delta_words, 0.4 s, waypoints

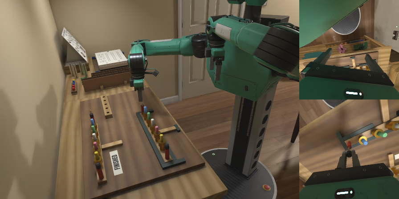R -90 537 958, -1 100 0, 5 0 -100, 17. L 266 384 880, 1 100 1, -6 1 -100, 110. Base. Camera 678, -4 50 87, 100 8 0

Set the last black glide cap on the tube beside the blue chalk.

R right 1 down 3 near 1 tipaway 0 close 5 L away 1 tipaway 0 B500500500
